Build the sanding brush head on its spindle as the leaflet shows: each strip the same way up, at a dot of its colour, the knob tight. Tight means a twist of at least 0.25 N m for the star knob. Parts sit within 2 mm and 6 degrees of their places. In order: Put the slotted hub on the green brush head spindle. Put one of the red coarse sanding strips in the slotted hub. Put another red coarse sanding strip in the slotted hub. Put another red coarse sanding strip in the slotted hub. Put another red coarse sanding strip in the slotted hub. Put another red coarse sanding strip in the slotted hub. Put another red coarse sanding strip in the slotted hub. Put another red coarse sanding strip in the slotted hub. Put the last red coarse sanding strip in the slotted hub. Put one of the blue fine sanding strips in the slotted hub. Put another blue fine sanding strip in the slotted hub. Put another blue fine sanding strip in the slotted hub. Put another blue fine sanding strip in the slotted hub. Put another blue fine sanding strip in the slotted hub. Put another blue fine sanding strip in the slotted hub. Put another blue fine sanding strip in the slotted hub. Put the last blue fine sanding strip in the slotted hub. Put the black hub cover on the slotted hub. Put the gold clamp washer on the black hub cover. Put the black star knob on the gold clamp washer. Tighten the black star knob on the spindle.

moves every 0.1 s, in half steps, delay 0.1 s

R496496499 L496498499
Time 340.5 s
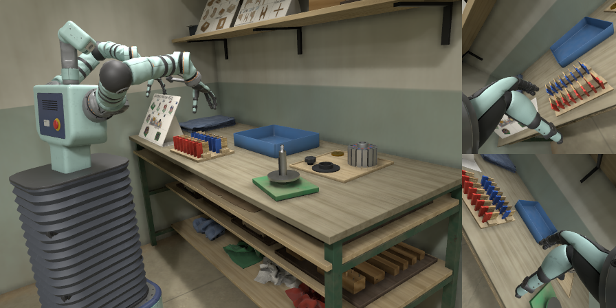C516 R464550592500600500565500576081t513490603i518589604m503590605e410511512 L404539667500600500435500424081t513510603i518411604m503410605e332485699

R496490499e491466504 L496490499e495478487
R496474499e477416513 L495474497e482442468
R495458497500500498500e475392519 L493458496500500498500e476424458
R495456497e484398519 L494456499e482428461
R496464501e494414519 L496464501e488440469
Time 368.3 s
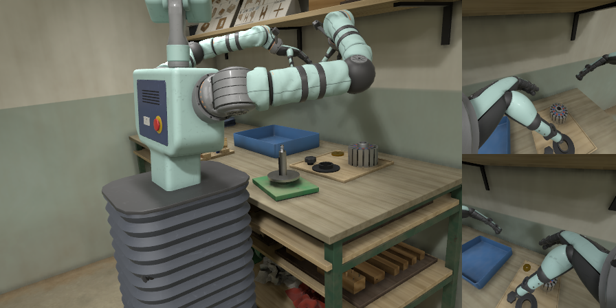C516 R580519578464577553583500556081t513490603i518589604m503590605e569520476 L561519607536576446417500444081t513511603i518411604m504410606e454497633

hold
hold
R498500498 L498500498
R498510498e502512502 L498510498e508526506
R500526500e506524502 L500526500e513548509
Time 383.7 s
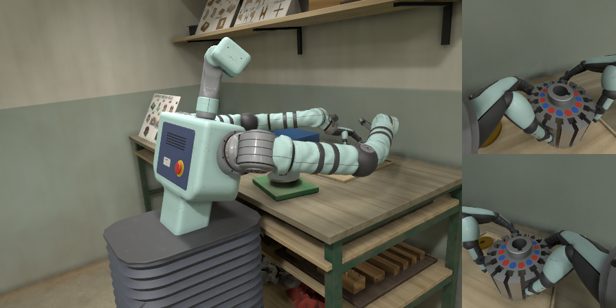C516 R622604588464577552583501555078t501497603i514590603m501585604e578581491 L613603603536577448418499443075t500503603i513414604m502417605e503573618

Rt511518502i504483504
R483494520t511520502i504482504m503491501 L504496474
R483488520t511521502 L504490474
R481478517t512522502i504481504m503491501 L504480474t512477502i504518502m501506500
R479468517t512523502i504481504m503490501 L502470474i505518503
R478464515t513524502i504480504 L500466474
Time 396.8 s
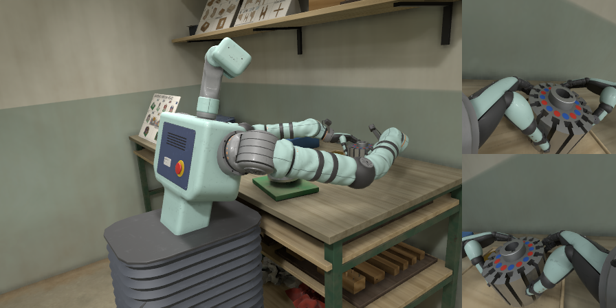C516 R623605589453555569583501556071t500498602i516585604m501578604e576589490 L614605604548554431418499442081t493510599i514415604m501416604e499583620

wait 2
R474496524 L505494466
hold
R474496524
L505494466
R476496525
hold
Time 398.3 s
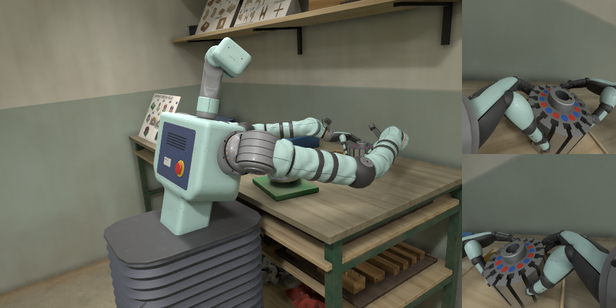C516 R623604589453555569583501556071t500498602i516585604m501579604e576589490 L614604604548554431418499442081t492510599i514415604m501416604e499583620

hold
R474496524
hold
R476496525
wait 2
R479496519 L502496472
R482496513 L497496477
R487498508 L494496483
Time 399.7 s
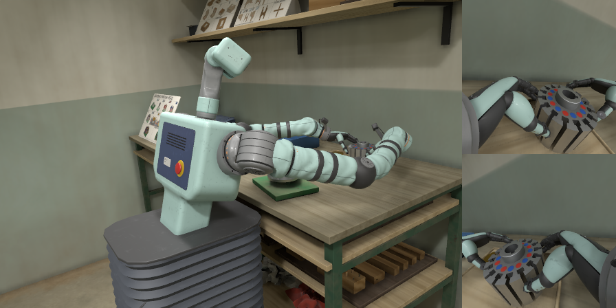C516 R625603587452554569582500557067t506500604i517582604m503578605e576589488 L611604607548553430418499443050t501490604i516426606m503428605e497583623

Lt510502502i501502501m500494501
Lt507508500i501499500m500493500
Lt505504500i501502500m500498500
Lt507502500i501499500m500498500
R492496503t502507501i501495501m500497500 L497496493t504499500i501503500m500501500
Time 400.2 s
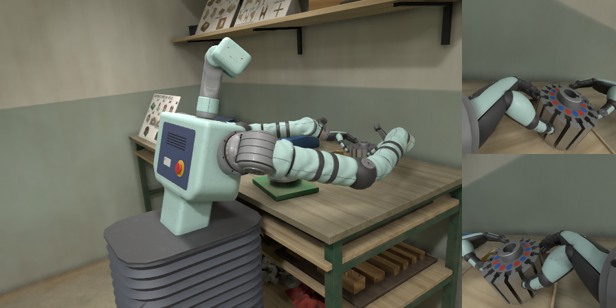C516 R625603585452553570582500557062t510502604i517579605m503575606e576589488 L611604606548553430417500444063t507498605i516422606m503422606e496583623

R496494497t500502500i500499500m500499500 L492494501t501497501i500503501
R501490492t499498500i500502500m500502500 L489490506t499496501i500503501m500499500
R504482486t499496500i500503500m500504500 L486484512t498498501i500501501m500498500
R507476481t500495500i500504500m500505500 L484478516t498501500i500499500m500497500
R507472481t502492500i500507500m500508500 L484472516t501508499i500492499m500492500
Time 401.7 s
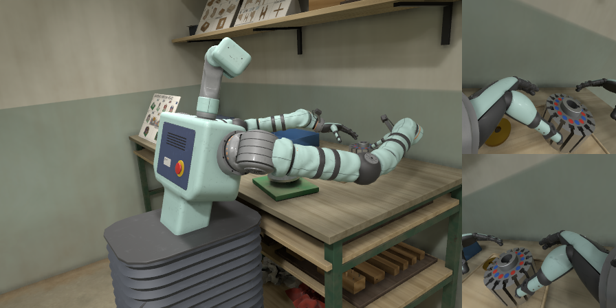C516 R629595580452553570582500557081t513489603i518589604m503589606e578585486 L607595612548553430417500444081t513511603i517412604m503410605e492580628

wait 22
R496494499496500497500t500510502i500491502m500495500 L491492503
R494490501493500495500m500490500 L485486506
R491484505485500490500t500509501i500492501m500489500 L478480513
R491478509478500485500t500505500i500496500m500491500 L471474518
R488474512474500482500t500504500i500497500m500496500 L467472519
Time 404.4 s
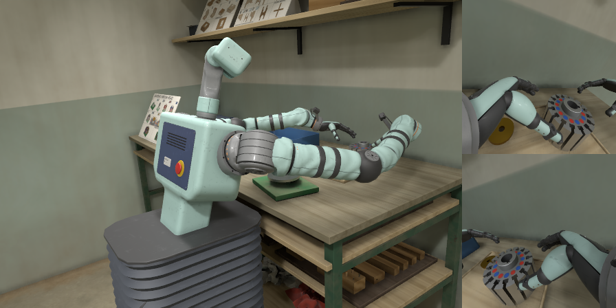C516 R628593581455561565582500557068t513499605i518580606m503580606e579580486 L604593614548553430418500443081t513511603i517412604m503410605e489578632

R486474514471500479500t500504500i500496500m500497500 L469474518
R484474516469500479500t500508500i500496500 L476480513
R485474516469500479500t500501500i500499500 L485486508
R483480518469500479500t500504500i500498500m500498499 L491490503
R481486521469500479500t500498500i500500499m500500499
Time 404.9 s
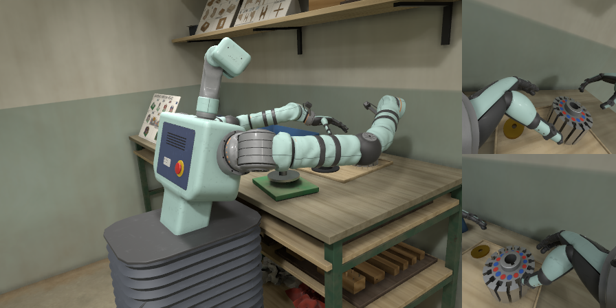C516 R626588584468582547582500557058t513505605i518576606m503576606e580571491 L599588618548553430418500443081t513511603i517411604m503410605e484577635

R478492525469500479500
R478498527469500479500i500501500m500501500
R476500529469500479500
R476500529469500479500
R478502527472500482500
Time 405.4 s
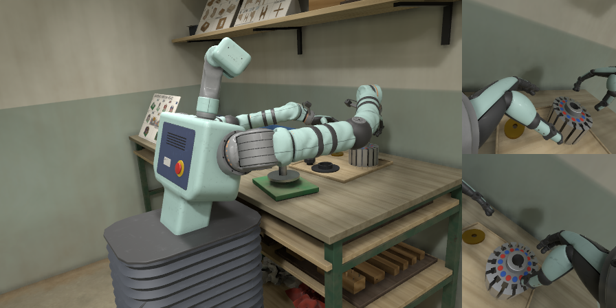C516 R621588591487597520582500557059t513504605i518576605m503576605e577562502 L598588618548553430417500444081t513511603i517411604m503410605e484577635

R481502521476500484500
R486498514483500489500
R491498507491500493500
R494498501
hold
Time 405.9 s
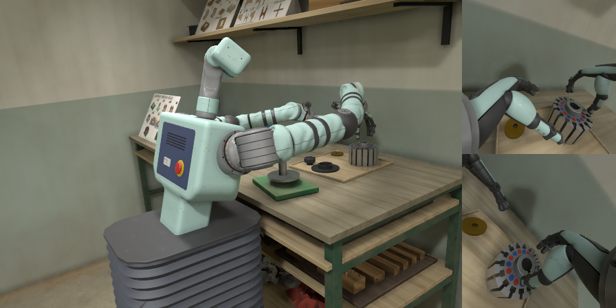C516 R618589596500600500582500557060t513504605i518576605m503576605e571559513 L598588618548553430417500444081t513511603i517411604m503410605e484577635

R497496495500500500500
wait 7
R499498496
hold
R497498495
hold
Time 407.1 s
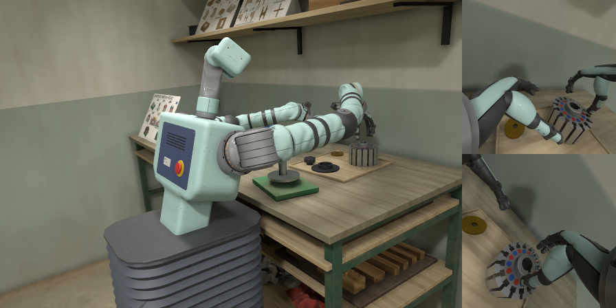C516 R618589596500600500582500557060t513504605i518576605m503576605e572559513 L598588618548553430417500444081t513511603i517411604m503410605e484577635

hold
hold
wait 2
R496504497e497498506
R497514495
R499522496
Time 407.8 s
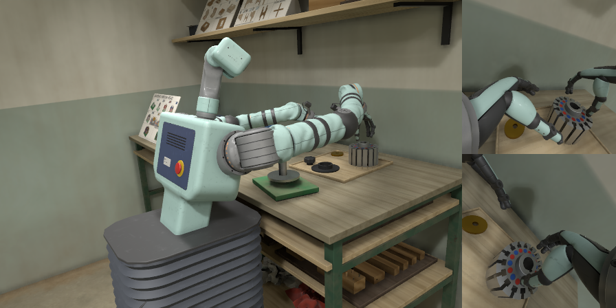C516 R618591595500600500582500557060t513504605i518576605m503576605e572559512 L598588618548553430417500444081t513511603i517411604m503410605e484577635

R499528496
R497524495
R496516497
R496508497
hold
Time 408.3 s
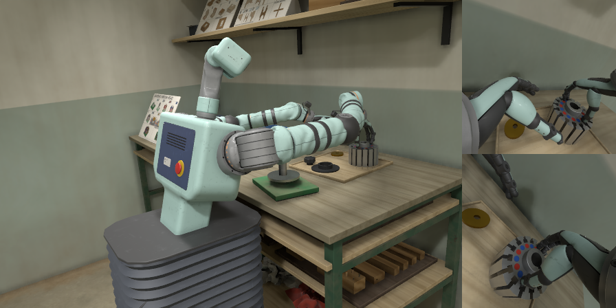C516 R618597595500600500582500557060t513504605i518576605m503576605e572562512 L598588618548553430417500444081t513511603i517411604m503410605e484577635

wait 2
Rt500502500i500498500m500497501
Rt500504500i500495500m500495501
Rt500505500m500495500
Rt500504500i500495500m500495500
Rt500504500i500495500m500495500
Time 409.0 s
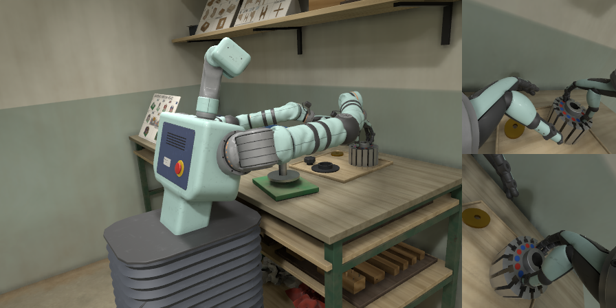C516 R618597595500600500582500557053t513506605i518572605m503571605e572562512 L598588618548553430417500444081t513511603i517411604m503410605e484577635

Rt500504500i500495500m500495500
Rt500504500i500495500m500495500
Rt500504500i500499500m500495500
Rt500504500m500501500
Rt500504500i500501500
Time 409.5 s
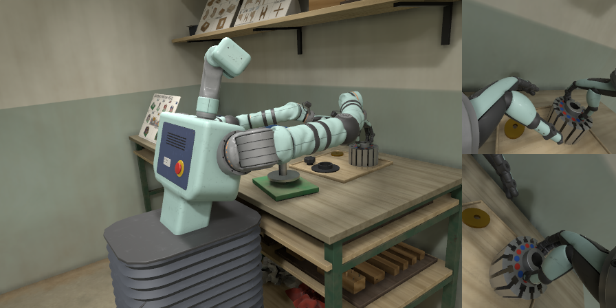C516 R618597595500600500582500557042t513512605i518567605m503565605e572562512 L598588618548553430417500444081t513511603i517411604m503410605e484577635

Rt500504500
Rt500504500
Rt501510498i500492499m500495499
Rt502522494i500483497m500490498
Rt503532489i499477495m500487497
hold
R501498494t501532489i498478495m501486497
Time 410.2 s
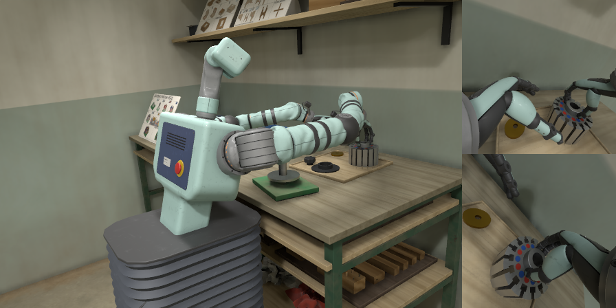C516 R617597596500600500582500557036t514517604i519565605m503566605e572562512 L598588618548553430417500444081t513511603i517411604m503410605e484577635

Rt501531489i499481495m501485496
Rt499520491i500488496m500486497
Rt500508497m500493499
Rt501509496i500489496m500493499
hold
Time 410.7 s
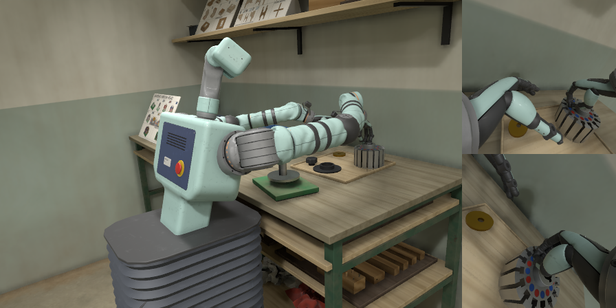C516 R618598596500600500582500557000t515543597i518549602m504553603e572562512 L598588618548553430417500444081t513511603i517411604m503410605e484577635

Rt501512495i499486495m500492498
R499494494m500492498
Rt502512494i499485494
Rt502510495i499486495m500494499
Rt501503498i499491497m500497499
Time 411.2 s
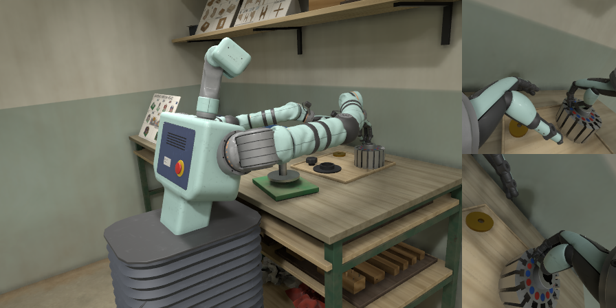C516 R618597596500600500582500557000t514545598i518548603m504547603e572562512 L598588618548553430417500444081t513511603i517411604m503410605e484577636

Rt500496502i498498500m500499501
Rt500490504i500502501m500501501
Rt499489504i500503501m500502501
Rt499492503i500502501
Rt500497501i500500501
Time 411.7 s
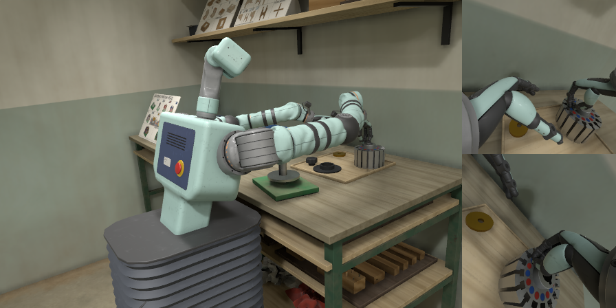C516 R618597596500600500582500557001t513535602i518549605m504549605e572562512 L598588618548553430417500444081t513511603i517411604m503410605e484577635

Rt502512495i499491497m500495498
Rt504524488i499483492m500491496
Rt504525486i499483491m500490495
Rt502514493i498490495m500494497
Rt501501500i498499500m500497499
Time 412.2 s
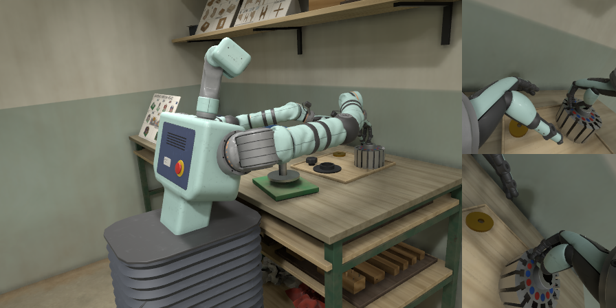C516 R618597596500600500582500557000t513546598i520542602m503546604e572562512 L598588618548553430417500444081t513511603i517411604m503410605e484577635

Rt502493503i501503502m501499500
Rt500485505i501508504m501502501
R497492495500498500500t500478505i501511504m500506501 L497496495498498502500t500495501i500508501m500505500
R497484495500496500500t499475505i502515503m500510501 L496494497493496505500t500489501i500514501m500510500
R495476493500494500500t500477502i500516501m500516500 L496492499489494506500t500486501i500515501m500512500
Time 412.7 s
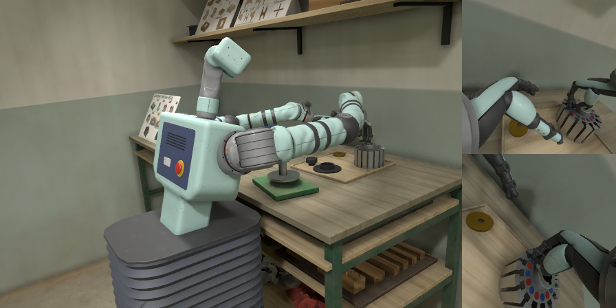C516 R618597596500600500582500558001t512535601i519549606m504549605e572562512 L598588618548552430418499443081t513510603i517413605m503411605e484576636

R494470489500492500500t500480500i499517499m500515500 L496494499487492508500t500487500i500512500m500512500
R494470485500490500500t501484500i499514499m500516500 L496494497484490512500t500488500i500512500m500512500
R493470479500488500500i499509499m500510500 L497492495482490512500t500488500i500506500m500512500
R494472473500488500500 L497494493482490512500t500494500i500505500m500511500
R495476469500488500500t500499501 L495496493482488513500t500495500i500503500m500505500
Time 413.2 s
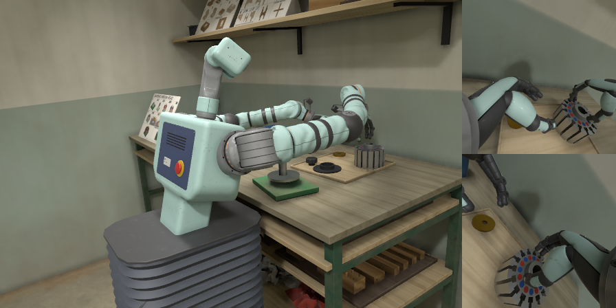C516 R617590593500600500577500564051t512507603i519571606m503570605e574559508 L598586618549546426423483438046t513491605i517433605m503430605e484574636

R495482467500488502500t501500501i499500499 L495496493480486515500t500501500i501500500m500501500
R495486467500486500500 L497496491478488515500t500493499i500505499m500501499
R495488467500486500500 L500498488478488515500t500499500i500501500m500501500
R496494469500488502500 L498500486477486517500t500497500i500502500
R496498475500488502500 L498502486475486517500t501489498i500507499m500505499
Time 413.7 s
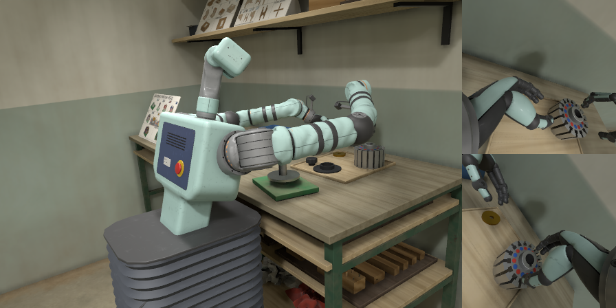C516 R616586584500600500567500574053t513506604i518572605m503572605e579560496 L598586616553536424436458435035t513485604i518437605m503436605e485571636

R495500481500490500500 L498502488475486517500t500499500i500499500m500501500
R496504485500490500500 L498504486475484517500t500502500i500498500
R497504491500492500500 L498504484475484519500
R499502496500494500500 L498506484473486518500
R498500498 L498508484473486516500
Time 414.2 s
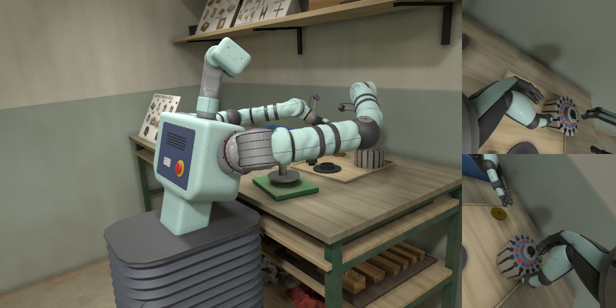C516 R616587580500600500560500580053t513506604i518572605m503572605e580562492 L599588612560526424454433441034t513484604i518437605m503437605e487570634

L501508482475484517500
L501506482475484517500
L498506484475486517500
L498508486475486519500
L498508486475486517500
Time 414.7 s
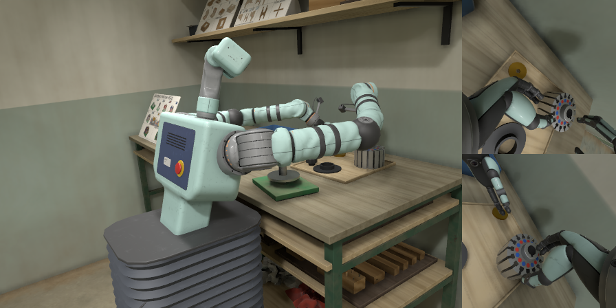C516 R616588580500600500559500581053t513506604i518572605m503572605e580562492 L599590608566518427472416454035t513484604i518437605m503437605e489569633

L498508486478486515500
L498508488478486515500
L499508490478488515500
L499508492480488515500
L497506491482488513500
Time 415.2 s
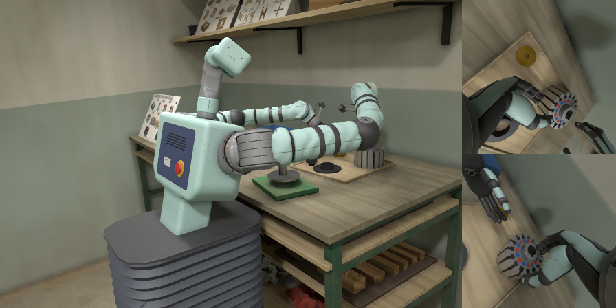C516 R616588580500600500559500580053t513506604i518572605m503572605e580562492 L600594605574511434492404475035t513484604i518437605m503437605e491570631

L497504493482490512500
L497504495482490511500
L497502495484492510500
L497502495487492508500
L496502497489494506500
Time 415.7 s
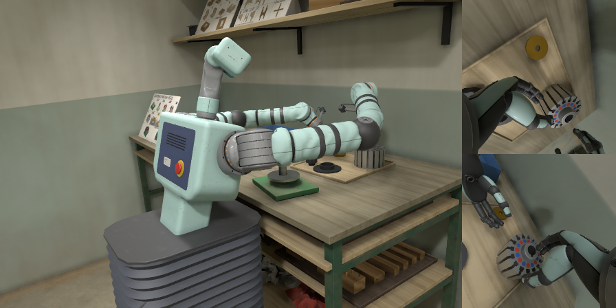C516 R616588580500600500559500580053t513506604i518572605m503572605e580562492 L600596604579509439504401490035t513484604i518437605m503437605e492571630

hold
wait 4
R498496500
hold
hold
R496496499t499496500i500504500m500504500
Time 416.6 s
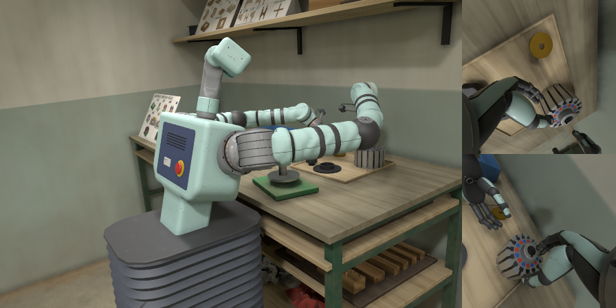C516 R616588580500600500559500580053t513506604i518572605m503572605e580562493 L600596604580508441507400495035t513484604i518437605m503437605e492571630

Rt497489500i500507500m500516500
Rt497487499i500507500m500517499
Rt498487498m500517498
Rt499489497m500517496
Rm500517495
Rm500517493
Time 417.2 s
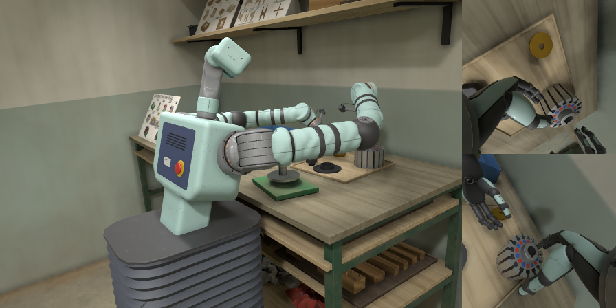C516 R616588580500600500559500580081t510491603i518579605m503594604e580562493 L600596604580508441507400495035t513484604i518437605m503437605e492571630

Rm500516492
Rm500513493
Rm501509495
Rm501506497
Rm500505497
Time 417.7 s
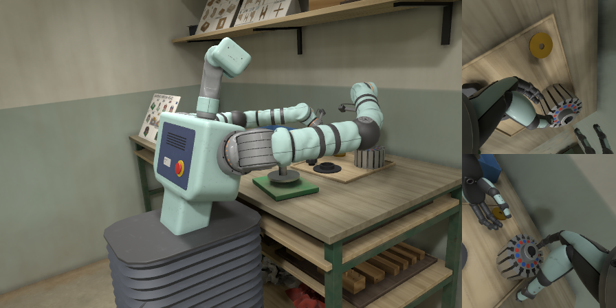C516 R616588580500600500559500580081t510486601i518579605m504618593e580562493 L600596604580508441507400495035t513484604i518437605m503437605e492571630

Rm500505497 Lt507509500i500501500m500501500
Rm500505497 Lt512517501
Rm500504497 Lt511520500
Rm500504497 Lt511522496
Rm500504496 Lt511521493
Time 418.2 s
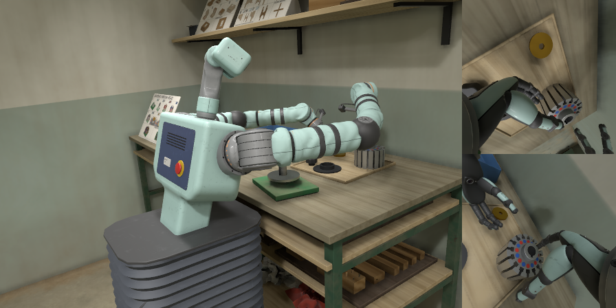C516 R616588580500600500559500580081t510486601i518579605m504625589e580562493 L600596604580508441507400495051t524502605i518438605m503438605e492571630

Rm500503497 Lt510519491
Lt509514492
Lt510507493
Lt510503496
Lt510501496
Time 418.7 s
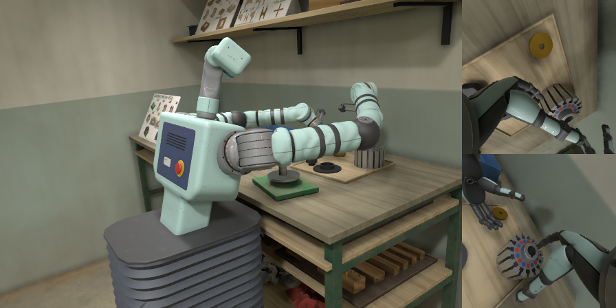C516 R616588580500600500559500580081t510486601i518579605m504628586e580562493 L600596604580508441507400495073t539524594i518438605m503438605e492571630

Lt508501497
Lt510501494
Lt510500495
R498498498 Lt510500494
R496506497 L500498498
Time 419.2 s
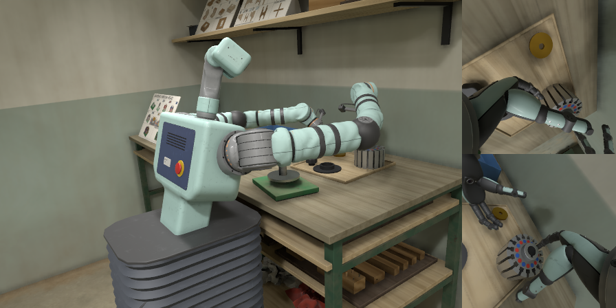C516 R616588580500600500559500581081t510486601i518579605m504628586e580562493 L600596604580508441507400495072t556523588i518438605m503438605e492571630

R494516497 L503502494t507499496
R494520497 L507508491t507499496
R494518497 L510514489t507499496
R496516497 L512518488t508499495
R496514497 L512518486t509498494
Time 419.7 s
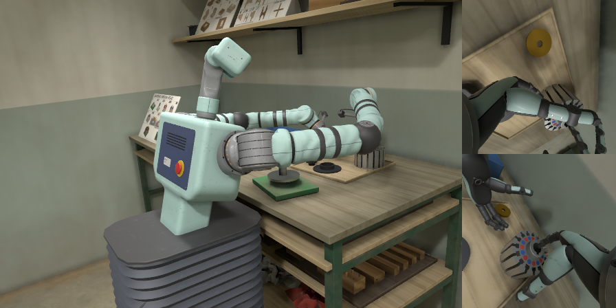C516 R615593580500600500559500580081t510486601i518579605m504628586e580564491 L603599603580508440507400495071t565521583i518438605m503438605e494572628

R496514497 L512516488500498500500t510498492
R498516498 L510514489t511497490
R498516500 L507510491t510497490
R496512499 L505506495t509496491
R496506499 Lt508496492
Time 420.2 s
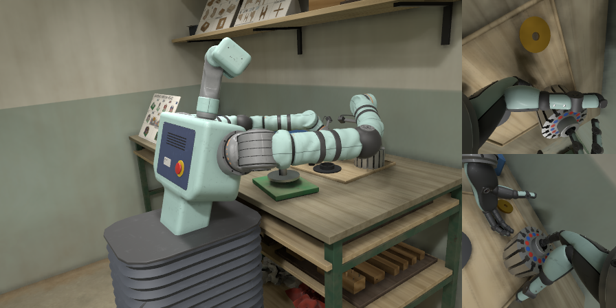C516 R616598580500600500559500580081t510486601i518579605m504628586e580567491 L607604600580508441507400495067t581517570i518438605m503438605e498575624

L496496497t507496492
Lt507496491
Lt507496489
Lt506496490
Lt505496491
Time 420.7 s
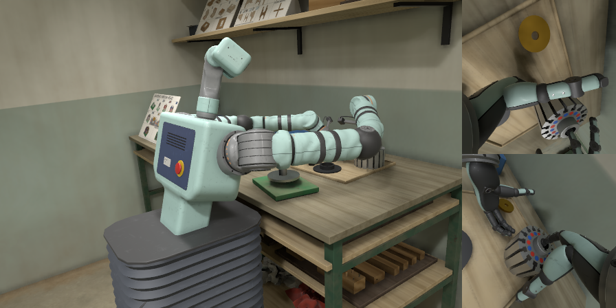C516 R615599580500600500559500580081t510486601i518579605m504628586e580568491 L607604600580508441507400495059t593510555i518438605m503438605e498575623

hold
Lt502499497
hold
hold
L496498499
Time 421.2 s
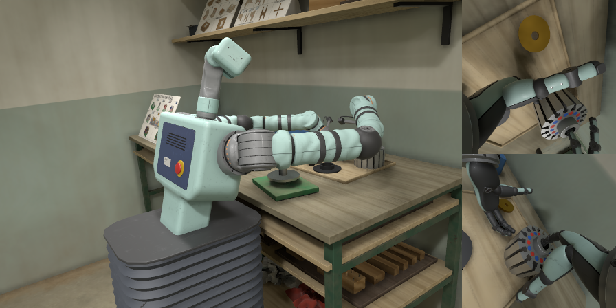C516 R615599580500600500559500580081t510486601i518579605m504628586e580568491 L607604600580508441507400495055t596506551i518438605m503438605e498575623

L496500499
L496502499
L496504497
L498504498
L498502500
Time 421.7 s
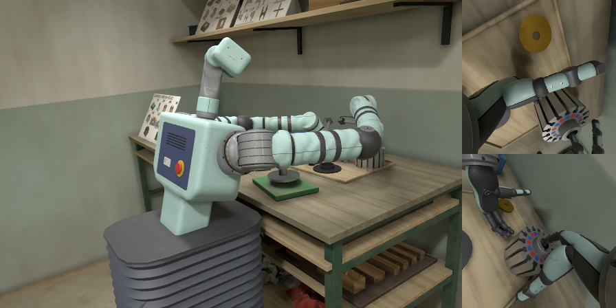C516 R615599580500600500559500580081t510486601i518579605m504628586e580568491 L607606600580508441507400495055t596506551i518438605m503438605e498576623

L496502499
L496504499m501498501
L496506499m501496501
L498498500m501493501
L498496500m501491501
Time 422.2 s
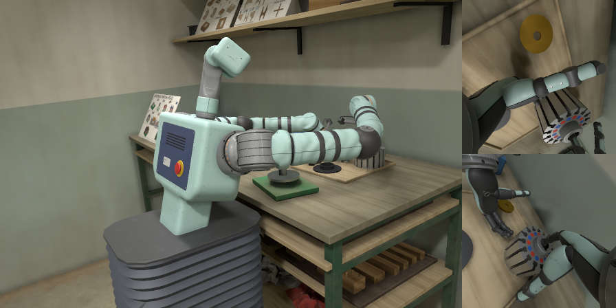C516 R615599579500600500559500580081t510486601i518579605m504628586e580568491 L607606600580509441507400495055t596506550i518438605m504439605e499576623

Lm501490500
Lm500491500
Lm500493499
Lm499496499
Lm499498499
R503496496 Lm499500499
R507496491 Lm499501500
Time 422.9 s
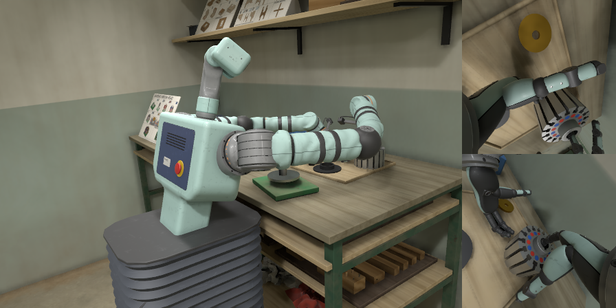C516 R615599579500600500559500580081t510486601i518579605m504628586e580568491 L607606600580509441507400495057t596506550i518438605m503437605e499576623

R507496491
R507496493 Lm499498502
R505494493 Lm500496502
R505494493 Lm501495502
R505494493 L496498497m502494501
